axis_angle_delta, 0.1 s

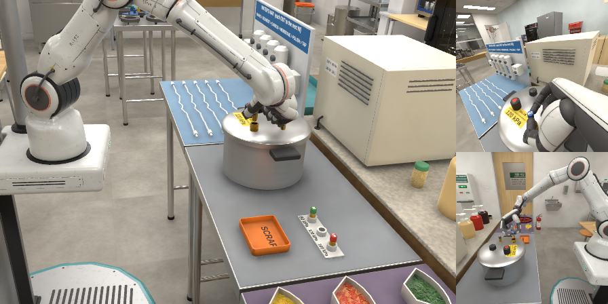R 619 11 227, -34 59 -73, 87 50 0, 2, tips 24 49 154, 26 82 157, 9 63 95, -14 59 85, -31 57 77. Base. Camera 333 -1186 735, 15 87 -46, 99 -15 5

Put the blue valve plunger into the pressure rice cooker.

position: 0.0 0.0 0.0; rotation: 0.73 -0.68 -0.01 0.5; gripper: 0.0; thumb: 0.0 0.3 -0.2; index: 0.0 -0.3 -0.2; middle: 0.0 0.0 0.0; ring: 0.0 0.0 0.0; little: 0.0 0.0 -0.1
base: 0.0 0.0 0.0
